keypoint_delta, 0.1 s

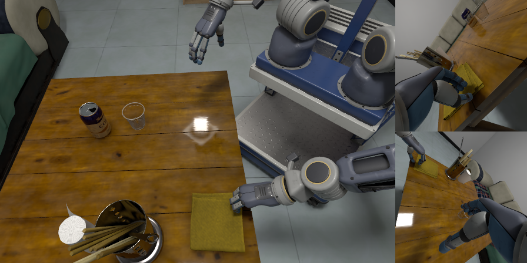R 27 419 568, 0 100 0, -67 0 -74, 81, tips 13 -10 103, 18 89 104, 3 90 105, -11 90 102. L 105 617 207, -20 98 -1, 98 20 2, 16, tips 13 -25 104, 18 -54 105, 3 -54 106, -10 -54 102. Camera 1217, -2 82 57, 100 2 0

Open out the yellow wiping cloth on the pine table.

R500500500500500500500500500 L500505500503501501494499501t500500500i500500500r500500500
